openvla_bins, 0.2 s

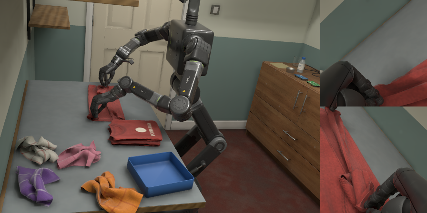R -325 -130 2025, -23 94 26, -62 7 -78, 0, tips 13 41 123, 22 50 126, 6 52 126, -13 47 122, -27 49 109. L -320 36 1694, -33 88 34, 92 21 33, 0, tips 12 -47 122, 21 -47 125, 2 -51 127, -13 -47 121, -28 -49 110. Base. Camera 784, 13 -91 -40

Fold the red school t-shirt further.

127 129 128 128 128 128 0 128 128 128 128 128 128 128 128 128 128 128 128 128 128 128 128 128 128 128 128 128 0 128 128 128 128 128 128 128 128 128 128 128 128 128 128 128 128 128 128
